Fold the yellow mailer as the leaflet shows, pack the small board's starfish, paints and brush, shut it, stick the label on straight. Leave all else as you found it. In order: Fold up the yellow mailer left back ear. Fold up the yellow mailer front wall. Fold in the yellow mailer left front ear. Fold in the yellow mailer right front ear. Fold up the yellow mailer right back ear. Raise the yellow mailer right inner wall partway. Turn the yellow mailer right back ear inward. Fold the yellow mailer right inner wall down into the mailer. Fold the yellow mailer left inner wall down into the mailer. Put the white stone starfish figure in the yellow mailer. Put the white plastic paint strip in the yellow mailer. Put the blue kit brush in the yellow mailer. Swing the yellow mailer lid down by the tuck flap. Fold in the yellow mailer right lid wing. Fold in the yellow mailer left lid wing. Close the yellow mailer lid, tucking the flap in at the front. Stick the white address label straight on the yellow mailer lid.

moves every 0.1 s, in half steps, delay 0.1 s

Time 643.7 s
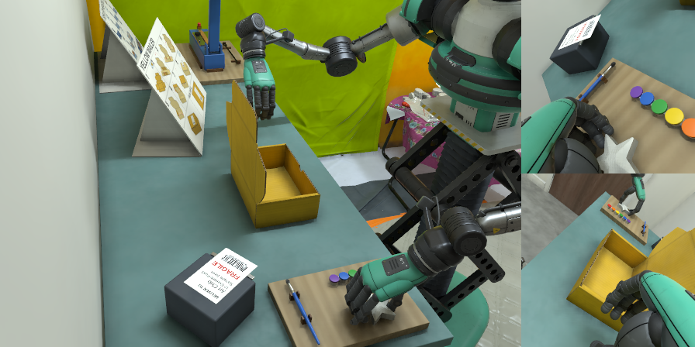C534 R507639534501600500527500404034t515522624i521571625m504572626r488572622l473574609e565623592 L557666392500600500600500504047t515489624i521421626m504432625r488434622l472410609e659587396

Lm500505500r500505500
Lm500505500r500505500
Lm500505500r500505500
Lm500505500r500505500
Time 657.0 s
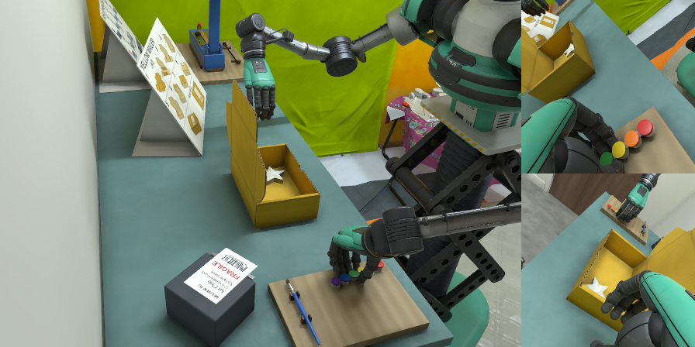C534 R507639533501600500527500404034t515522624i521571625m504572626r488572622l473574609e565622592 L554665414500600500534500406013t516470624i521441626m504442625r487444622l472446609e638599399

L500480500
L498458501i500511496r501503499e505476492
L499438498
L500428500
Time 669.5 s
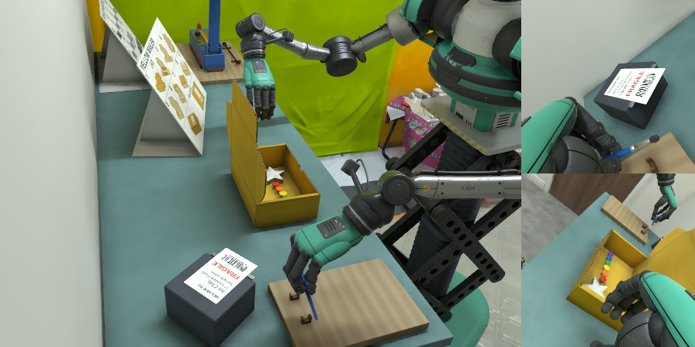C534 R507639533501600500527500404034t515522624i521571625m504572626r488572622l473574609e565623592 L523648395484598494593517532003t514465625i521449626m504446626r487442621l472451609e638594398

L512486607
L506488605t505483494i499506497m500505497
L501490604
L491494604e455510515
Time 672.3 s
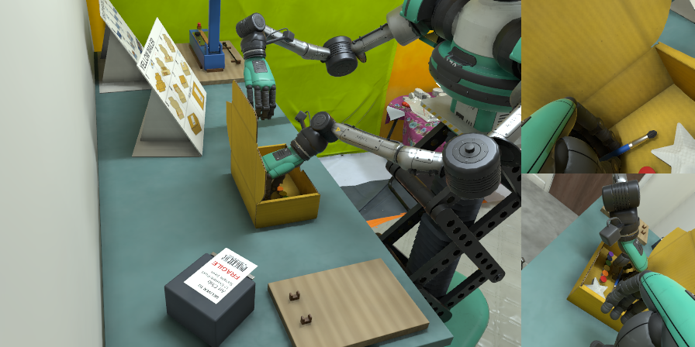C534 R507639534500600500527500404034t515522624i521571625m504572626r488572622l473574609e565623592 L508669480483598495594518528006t514465623i521445626m503443625r487439621l472448609e600614430

Lt502518502i500483499r500489501l500486500
Lt502520502i500490499m501493501r500494501
Lt502521502i500499499m501496501r500499500l500493500
Lt502522502m501495501r500503500
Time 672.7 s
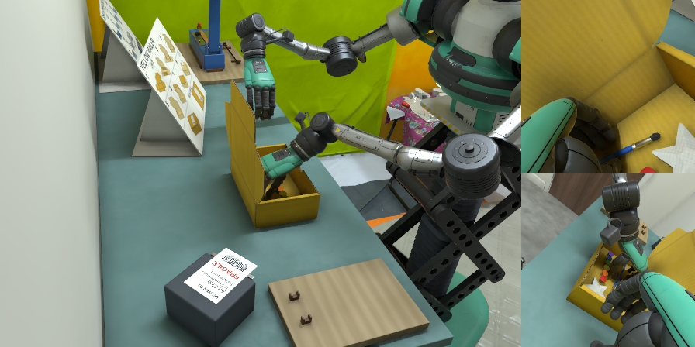C534 R507639533500600500527500404034t515522624i521571625m504572626r488572622l473574609e565623592 L508669480483598495594518528021t515468622i521429626m504434624r487428622l472433609e600614430

L503506501t501521502i500502500l500497500
L503468501t500511503m500497501
R500506496 L502426499t499500501i500502500m499500500r500501500
R507514467497498499500 L499396498t500484498i500504499m500504499e490456480
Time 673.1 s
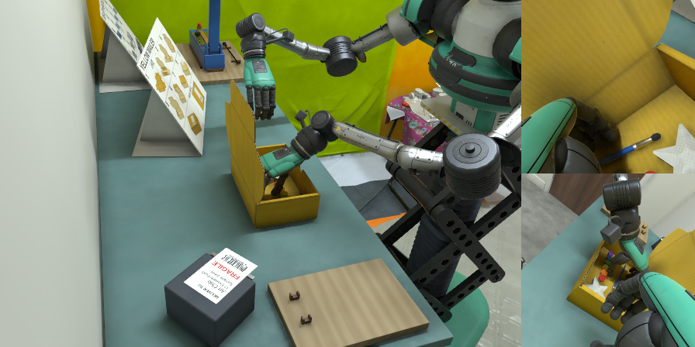C534 R507640533501600500527500404034t515522624i521571625m504572626r488572622l473574609e565623592 L508667480484599495594517528038t516484624i521431625m504431625r487430622l472429610e600614430

R516524437493498497500 L501390497t500480496i500506498m500505498e486450483
R518532421492496498500 L502388499t501485497i500506498e486452485
R516542425492496498500 L503392501501500497500t499504502i500497501m500498501e485454491
R511558447 L503392501501500494500t499509503
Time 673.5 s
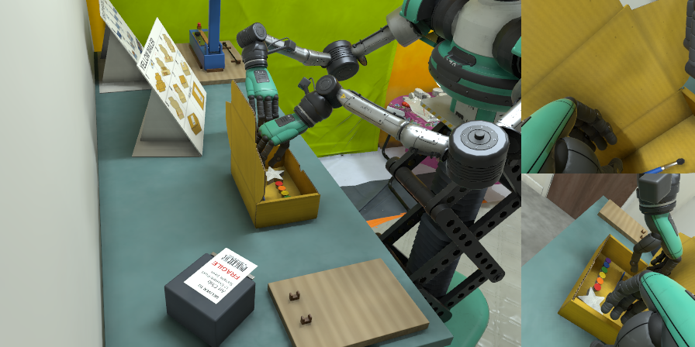C534 R510644523502600497528496404034t515522624i521571625m504572626r488572622l473574609e565625587 L508644480483598495594518528014t516466622i521437624m504435624r487431622l472429609e598605426

R508574471497500499500 L506392501501500494500
R503570491 L508392505500502496500i500498500
R502552499498500501500t500503500i500498500m500497500r500497500l500498500 L507392503500500496500m500499500
R501528502t500506500i500495500m500494500r500495500l500495500 L503392501501500494500e479444511
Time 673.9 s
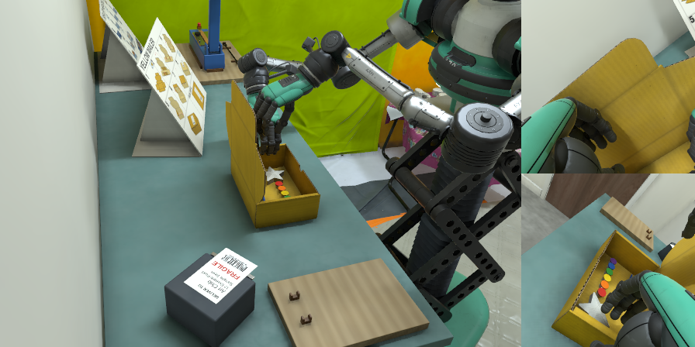C534 R511657515503600494529494405034t515522624i521571625m504572626r488572622l473574609e568629583 L510621480486599496595515528027t515474625i521432625m504432625r487431622l472429609e595596426

R500512500r500495500 L493398497501500494500e478440514
Rt500505500i500495500m500494500r500495500l500495500 L462420489501500494500e476446525
Rt500504500i500495500m500494500r500495500l500495500 L429450479501500494500
Rt500504500i500495500m500494500r500495500l500495500 L425476479
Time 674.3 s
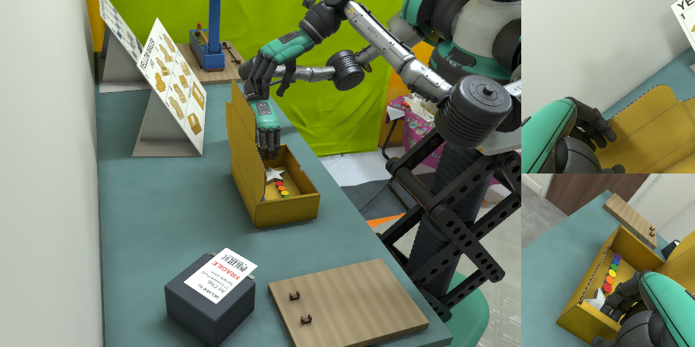C534 R511660515502600494529493405023t515528624i521566625m504565626r488566622l472569609e568630583 L507600480490599497595511528028t515475625i521432625m504432625r487431622l472429609e590585429

Rt500504500i500495500m500494500r500495500l500495500 L441494483
Rt500504500i500495500m500494500r500495500l500495500 L466500488
Rt500504500i500495500m500494500r500495500l500495500
Rt500505500i500495500m500494500r500495500l500494500
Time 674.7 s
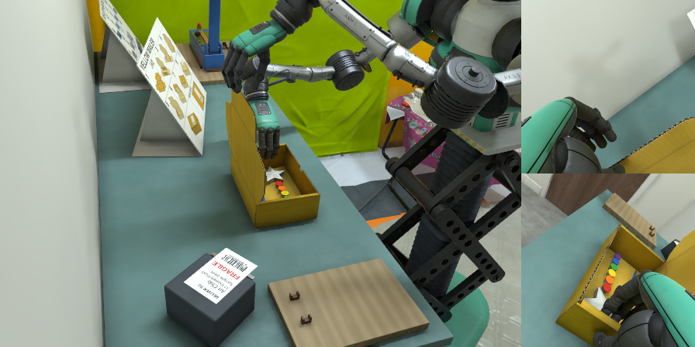C534 R511660515503600494529493405012t515533624i521560625m504558626r488560622l472562609e568630583 L495596476492600497596508528028t515475625i521432625m504431625r487431622l472429609e586581435

Rt500499500i500495500m500499500r500495500l500494500 L502504499500500500500
Ri500495500m500499499r500495500l500494500
Ri500495500r500495500
Rt501520494i500493497m501493497r500498499l501495500
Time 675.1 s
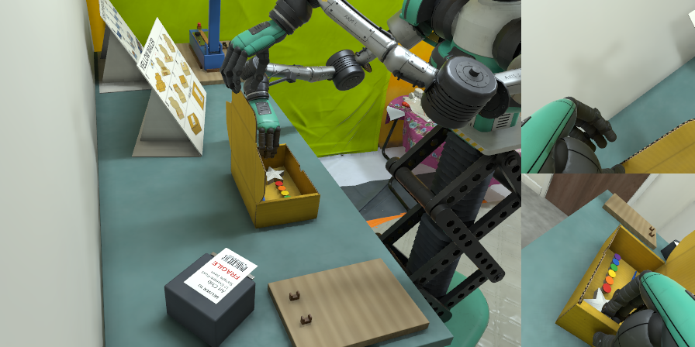C534 R511660515502600494529493405008t515532625i521555626m504555626r487555622l472555609e569630583 L495596476492600497596509528028t515475625i521432625m504431625r487431622l472429609e586581435

Rt504536485i499486493m501489496r501496498
Rt505543478i499483490m501488494r501495498l501497499 L501506502
Rt504534484i499484492m501490495r501496498l501497499 L501530502
Rt502528487i500484493 L503556501
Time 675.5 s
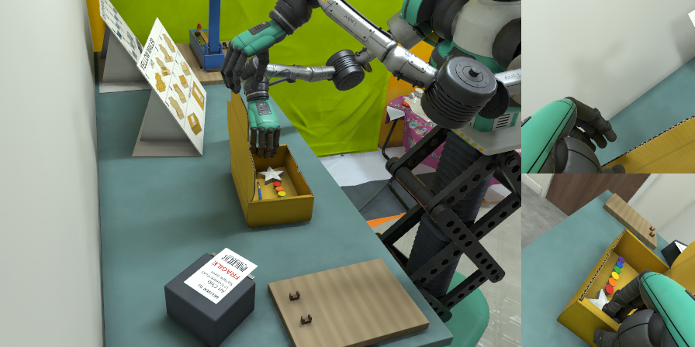C534 R511660515502600494529493405003t516536624i520555625m504553626r488553622l472552610e569630583 L495596476492600497596509528028t515475625i521432625m504431625r487431622l472429609e586581435

Rt501525490i500486495m500491496r500498499 L502570499
Rt500522491i500487495m500492496r500499500 L504572500
Rt499521492 L504568502m500496504
Rt500520492m501493496r500499500 L499558503m499487510
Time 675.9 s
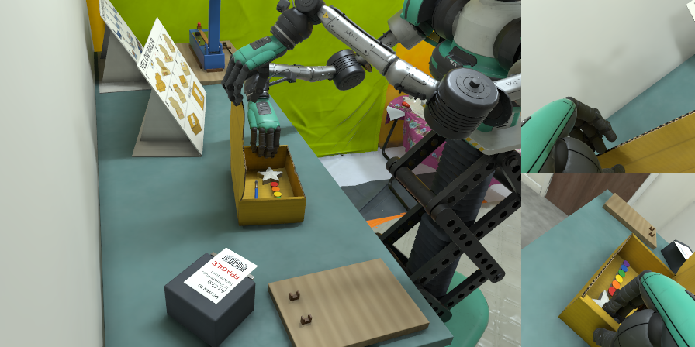C534 R511660515502600494529494405004t517536624i521556626m504553626r488552621l473550609e568629583 L495604475489599497595511528021t515475625i521432625m505444615r487431622l472429609e588586434

Rt500520493i499488495 Lt500496500i500502500m499482516r500503500l500503500
Rt499519493i499489495m500494497 Lt500494500i500504500m499484517r500505500l500505500
Lt500494500m499484517r500505500l500505500
L495540508t500494500i500504500m499483518r500505500l500506500
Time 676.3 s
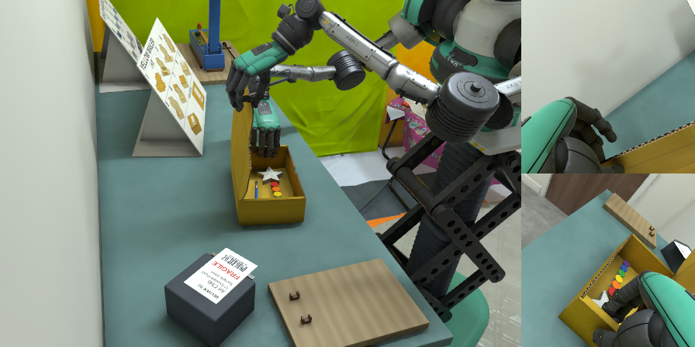C534 R511660515502600494529494404004t517535625i522555626m505553625r488551622l473550609e568629583 L496606475490599496595510528013t515472625i521434625m505454607r487433622l472431610e588587433

Lt500499499i500504500m499483518r500505500l500506500
Li500504500m499483518r500505500l500506500
R498502501t498518494i499490496 Li500504500m500491504r500505500l501506500
Lt500501500i500504500r500505500l501506500
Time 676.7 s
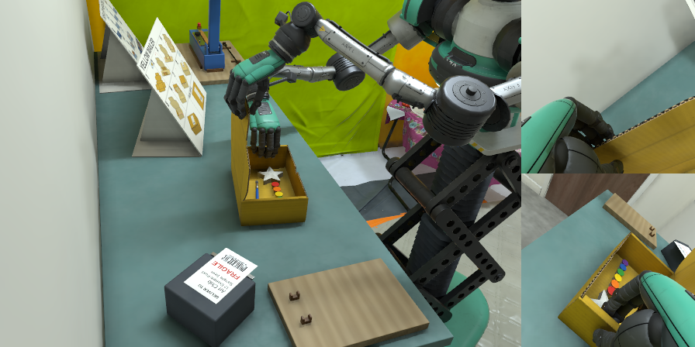C534 R511660515502600494529493405004t517535624i522555625m505553625r488552622l473550609e569630583 L495611476492600497596508528015t515469624i521439625m504440625r487440622l472439610e588589434

Li500504500m500497500r500506500l501506500
Li500505500r500506500l500505499
Li500505500r500505500
Li500505500
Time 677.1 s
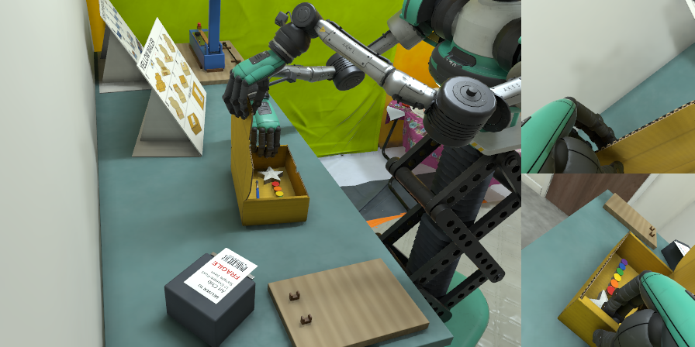C534 R511660515502600494529494405004t517535625i522555625m505553625r488552622l473550609e569630583 L495611476492600497596509528016t515471624i521443625m504436625r487446622l472445610e588589434

Lt500499500i500503500r500498499l500498500
Lt501492499i500503499m500502500r500498499
Rl502499499 Lt502485496i499505497m500504499r500499500
Lt502482494i499507496m500506498l500500501
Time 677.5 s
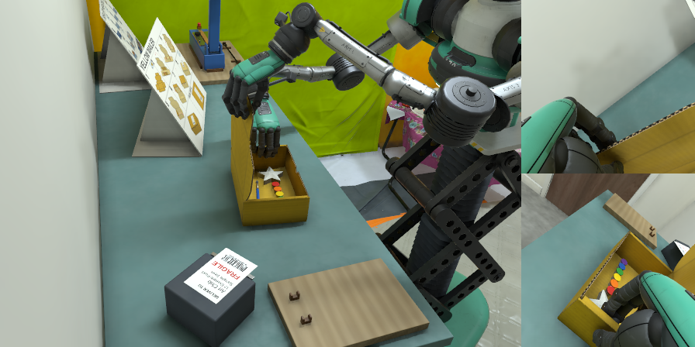C534 R511660515502600494529494405004t517535625i522555625m505553625r488552622l473550609e569630583 L495611476492600497596509528012t515469624i521448625m504436625r487446621l472445609e588589434

Lt501486495i499507497r501503499l500501500
Rt497518493l501500500 Lt501488496r501505498
L503502501499500503500m500501500l501503499
L514502503495500515500r501504498e514500477
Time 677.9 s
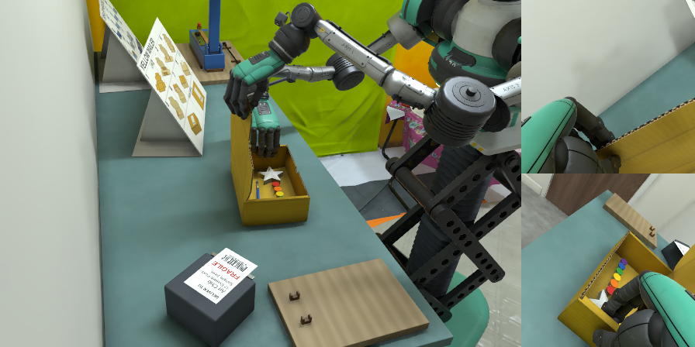C534 R511660515502600494529494405004t517535625i522555625m505553625r488552622l474550609e569630583 L495611476492600497596509528002t515463623i520450624m504442623r487446622l472445609e588589434

L526504507492500529500m500501500
L534508512491500534500
L535512511491498534500t501488496i500507497r500502499
L531516511489500535500
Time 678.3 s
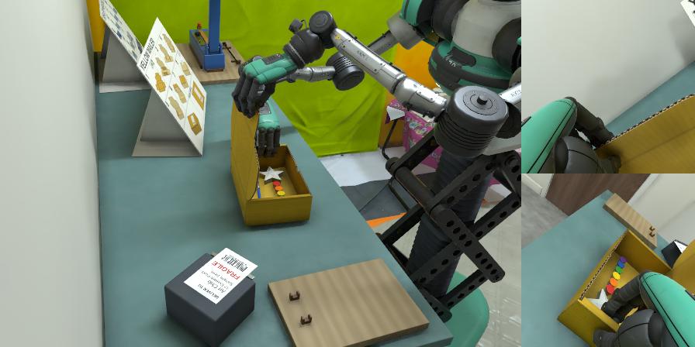C534 R511660515502600494529493405004t516535625i522555625m505553625r488552622l474551609e569630583 L499611477475596492593526527001t515463623i520450624m504443623r488447621l472445609e592591427

L526518511489500535500t502488496
L524520511489500535500
L521524510489500535500
L518528510489500535500l502504499e516524492
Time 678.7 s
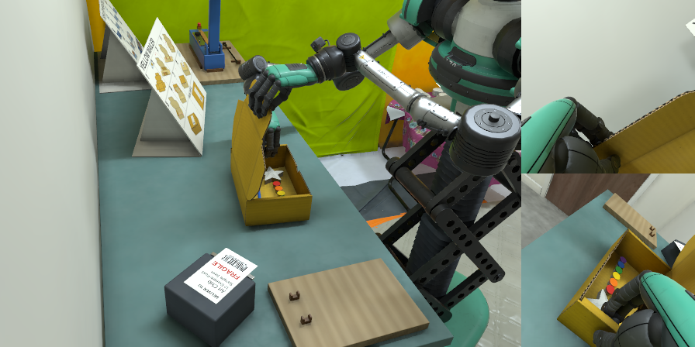C534 R511660515502600494529494405004t516535625i522555625m505553625r488552622l474551609e569630583 L504612478451586485582552524001t515462623i521450624m504443623r487446622l472444610e598597422

L515530509489500535500e514524496
Rr500498499l499500500 L513532509491498534500e512528500
L510536508491498534500t503490497i499508497r501504498l504506498e509530506
L507538507489498535500e507530507
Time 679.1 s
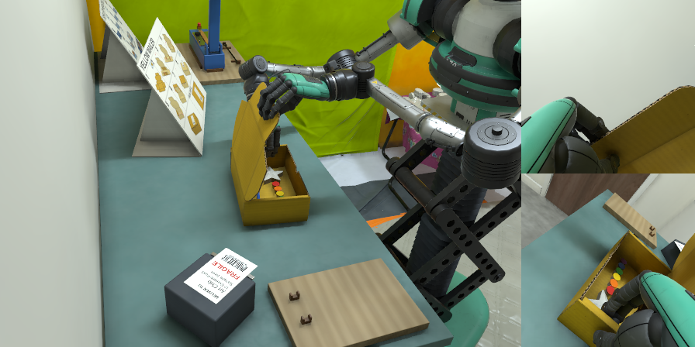C534 R511660515502600494529494405004t516534625i522555625m505553625r488552622l474551609e569630583 L507614479430568479566573519000t514461622i521449624m504443623r487445622l471442610e602602420

L500538504489498535500t503488496r500503499l502505498
L498540504491500534500
L497538502492500536500
L496542500491500534500l502504499
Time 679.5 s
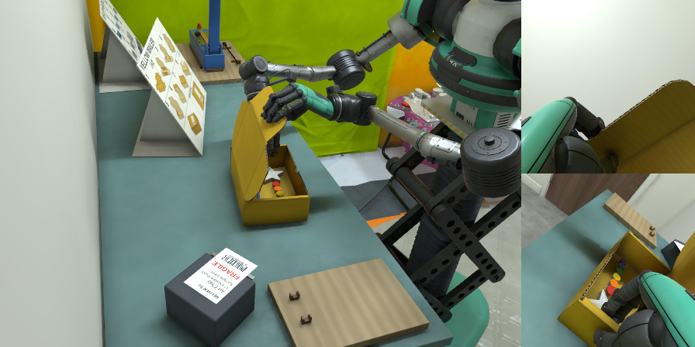C534 R511660515502600494529494404004t516535625i522555625m505553625r487552622l473551609e569630583 L508617479415546475544589512000t513460622i521448625m504443623r487444622l471441610e603607421

Rt499514496i499493498m500495498 L494540502490498533500t502493498i499508497r501503499l502503499
Rt500505499i500498499m500498499r500499500 L491532501494500520500t501498500i500504499r500501500l501500500e491514520
Rt500499500i500501500m500501500r500501500l500501500 Lt500502500i500502499r500500499l500498500e494502509
Rt500499500m500502500r500502500l500502500 Lt500503500i500502499m500499500r500499500l499497500
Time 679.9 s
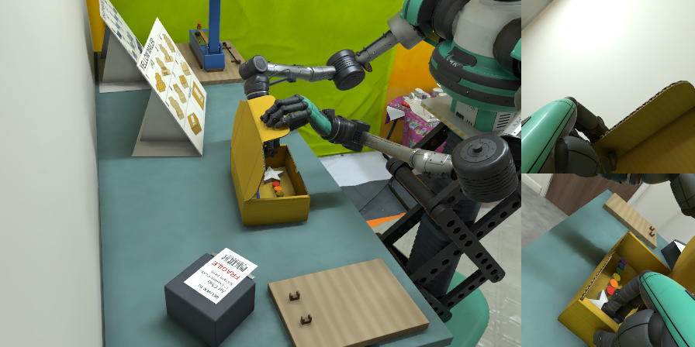C534 R511660515502600494529494405005t516534625i521555625m504553625r487552622l473551609e569630583 L508620480407524472523597506000t513458622i522444626m504442624r487443623l471443610e603612425

Rt500499500i500502500m500502500r500503500l500503500 L496516500t500504500i499502499m500499500r500499499l499497500
Rt500499500i500503500m500503500r500503500l500503500 Lt500504500i499501498m500498499r500499500l500496500
Rt500496499i500506500m500507500r500507500l500506500 Lt500507501i500497499m500495500r500495499l500493500
Rt499490499i500511500m500513500r500511500l500517500 Lt501512502i500486499m500489501r500492499l501489500
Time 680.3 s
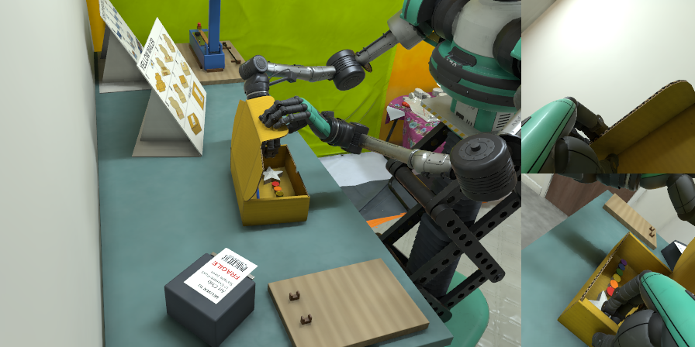C534 R511660515502600494529493405010t516531625i522557625m504555625r487554622l473553609e569630583 L508621480407523473522597507007t513462622i521440627m504439624r486439623l471439610e603612425

Rt499492499i500510500m500512500l500516500 Li499488498m500488501r501492499
Rt500496500r500510500l499512500 Lt501508502i499491498m500490501r501492498l501495499
Rl500505500 Lt501504501i500499499m500498500r502495498l502498499
Rt500501500i499501500 Li500503501m500504501r501498499l502499499
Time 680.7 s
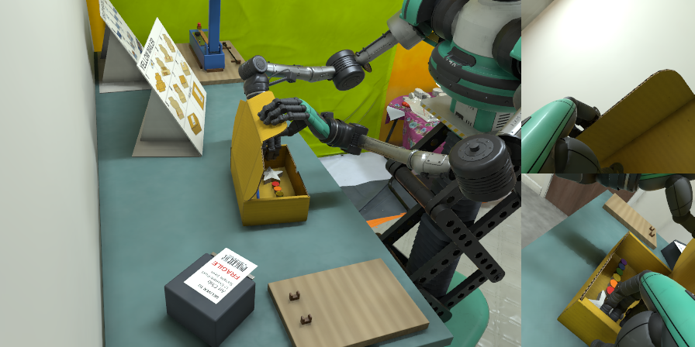C534 R511660515502600494529493405030t515523624i522568625m504568625r487566622l473570609e569630583 L508622480407524473523597506031t514473624i521428625m504426625r487429622l471427610e603612425

L501504502502498499500m500505500r500502501
L509502503504498488500t500501500r500503501l501502500
L519500507508500476500r500503501
L526500507509500470500l501503500
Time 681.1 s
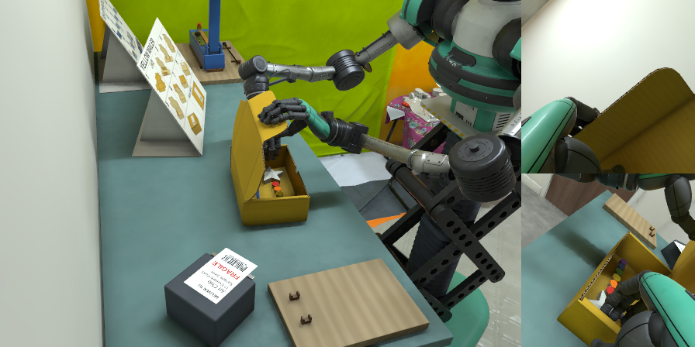C534 R511660515502600494529493405030t515524624i521569625m504569625r487570622l473572609e569630583 L508622480408528472527596508030t515475624i521430626m504429625r488428621l473425609e603612425

L526502507509500470500m500502500r500502500
L515502505504500481500r500502500l500503500
Lr500503500
L500504500502500499500l499501500
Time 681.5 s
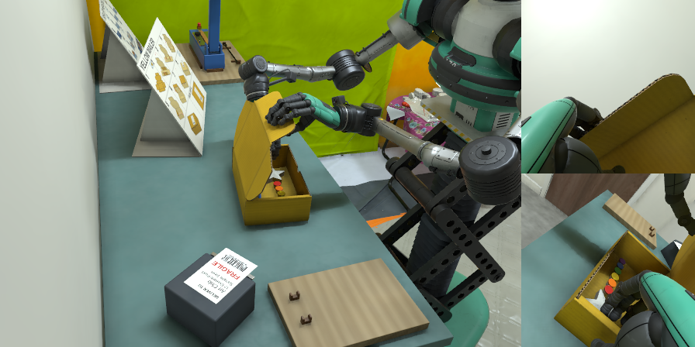C534 R511660515502600494529493405030t515524624i521569625m504569625r487570622l473572609e569630583 L513623481415546475545589513031t515476624i521430626m504430626r488429622l474428609e605611422

Ll499500500
R500496500 L501500502501500497500r500502499
R498456501 L506480501502500489500m500502499e496480493
R494418502499502498500 L509456503506500480500e492470488
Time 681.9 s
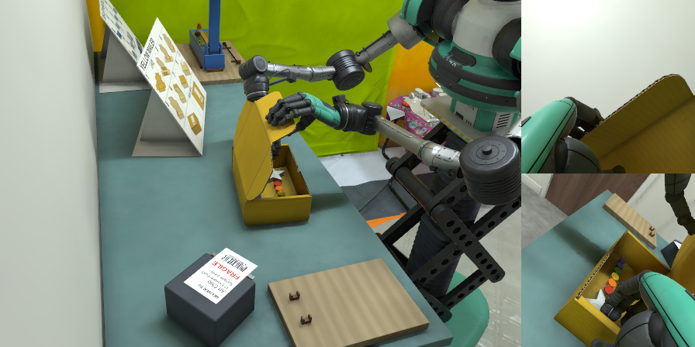C534 R511660515502600494529493405030t515524624i521569625m504569625r487570622l473572609e569630583 L513622481416548475546588513031t515476624i521430626m504430626r487430622l472428609e605611422

R487418506496510493500 L514442503508500476500r500502499e492466488
R483444511494518487500 L516446499510500475500r500501500e496470486
R480462513494526483500 L515460476516504477500m500499500r500499500e520472468
R475474514491530479500 L513482451526510481500e551476446
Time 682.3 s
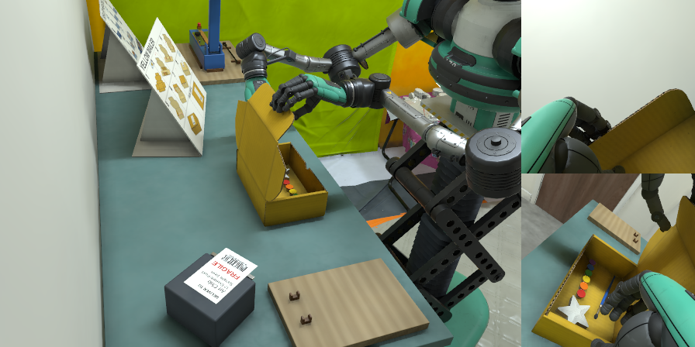C534 R509645516506599491522490403030t515524624i521569625m504569625r487570622l473572609e565626583 L516612482425562478559578518030t515476624i521431626m504431625r488432621l472429609e604604419

R475482514490530478500 L514490434531512485500e570474436
R475484514490530478500 L515490431532512487500e577472438
R474484515491530479500 L516490433532512487500e580468446
R473482517491532479500 L515492435532512487500
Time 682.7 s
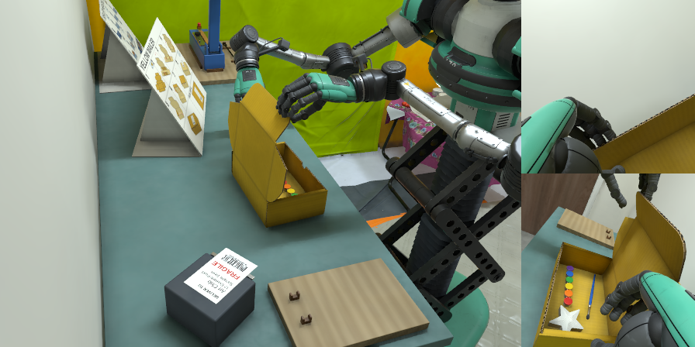C534 R504639519519596482498482402030t515524624i521569625m504569625r487570622l473572609e564625584 L519609471432573498570566527030t515476624i521430626m504430625r488430621l472429609e617599407

R473484517491532479500 L515492435531512485500
R474486519491530479500 L514494434531512485500
R473484517490530480500 L510496434532512487500
R473484517489532479500 L504502436533512486500
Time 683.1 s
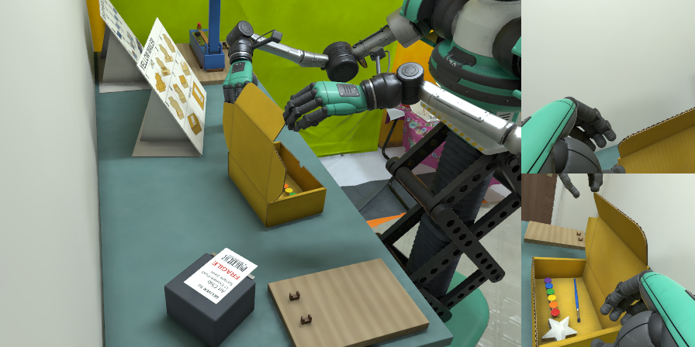C534 R499635522528591470473477406030t515524624i521569625m504569625r487570622l473572609e564624585 L523607458441578521579551534030t515476624i521431626m504430625r488430621l472429609e634593399

R476484518490530478500 L496508438532512484500
R476484518491530479500 L488512441531512485500
R475484516491530479500 L480520444532512487500
R475486516491532479500 L473528444532510487500
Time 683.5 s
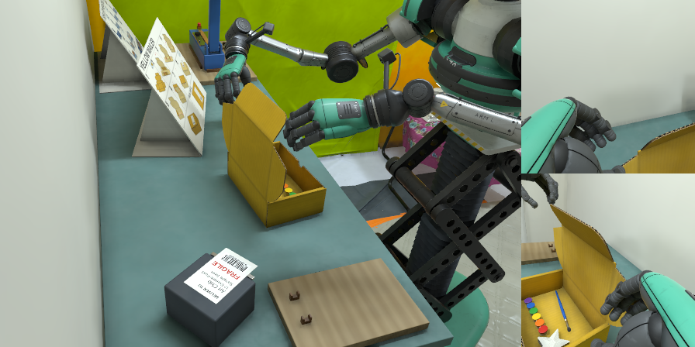C534 R494631525533584456450476417030t515524624i521569625m504569625r487570622l473572609e565625586 L523608446453576544587533536030t515476624i521431626m504430625r488430621l472429609e643588396

R476486518491532479500 L469530444531510485500
R476484518491530479500 L468532447531510485500
R476484518491530479500 L467532450532512487500
R475484516490530480500 L468536454532512487500
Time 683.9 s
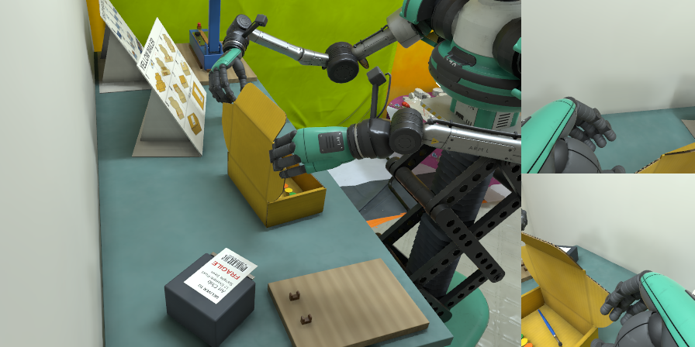C534 R489627528534575443429481432030t515524624i521569625m504569625r487570622l473572609e566625587 L517614435465568564593516534030t515476624i521431626m504430625r488430621l472429609e640588396

R476484515489532479500 L467542478526510488500
R478486514490532478500 L470548505519506493500
R479488516491530479500 L477544527509504496500
R482490512491530479500 L485534536
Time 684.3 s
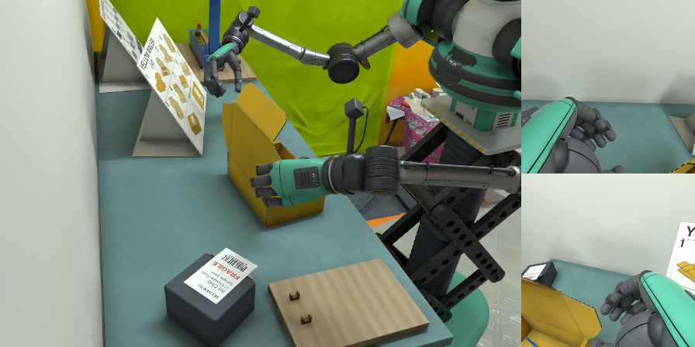C534 R484623531530565430413489452030t515524624i521569625m504569625r487570622l473572609e567626588 L510621430475557578596502529030t515476624i521431626m504430625r488430621l472429609e630596400

R488498496491526482500 L493518526
R495510477493522485500
R503524465496514491500
R508528461
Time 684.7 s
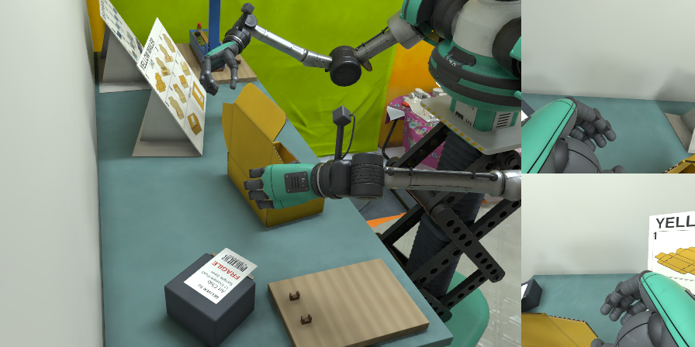C534 R480622530524557421405499470030t515524624i521569625m504569625r487570622l473572609e569629588 L508626435476556579596501528030t515476624i521431626m504430625r488430621l472429609e628598402

R509520473 L500502500
hold
hold
hold
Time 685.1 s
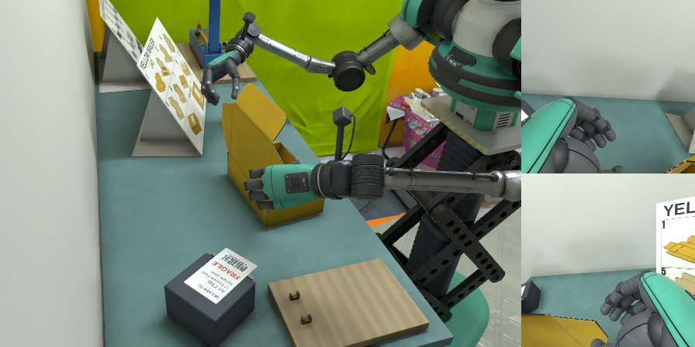C534 R482625525523556420404500472030t515524624i521569625m504569625r487570622l473572609e571631586 L508626435476556579596501528030t515476624i521431626m504430625r488430621l472429609e628598402

hold
hold
R494504494499492503500 L522498498500490500500e530480483
R488504489499484503500 L544492495501482502500e561466473
R489502486499482503500 L555490493499478503500
